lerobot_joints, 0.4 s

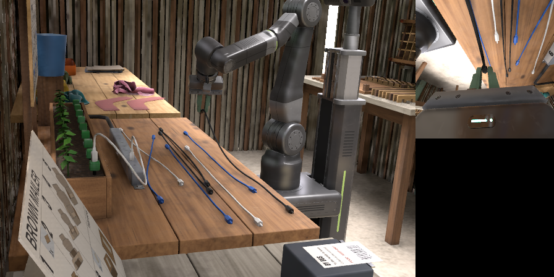R joints -18 2 106 -23 85 -57, 348 -60 951, -7 -43 -90, 99 -17 1, 13. Torso joints 277. Base. Camera 843 1543 1275, -30 -92 -25, -95 30 5
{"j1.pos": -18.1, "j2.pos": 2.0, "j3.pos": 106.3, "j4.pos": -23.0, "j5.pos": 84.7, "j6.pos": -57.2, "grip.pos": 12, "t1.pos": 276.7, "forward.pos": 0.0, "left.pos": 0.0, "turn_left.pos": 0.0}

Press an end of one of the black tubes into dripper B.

{"j1.pos": -17.8, "j2.pos": 8.2, "j3.pos": 85.9, "j4.pos": -9.5, "j5.pos": 92.4, "j6.pos": -55.3, "grip.pos": 0, "t1.pos": 276.7, "forward.pos": -0.1, "left.pos": 0.0, "turn_left.pos": 0.0}
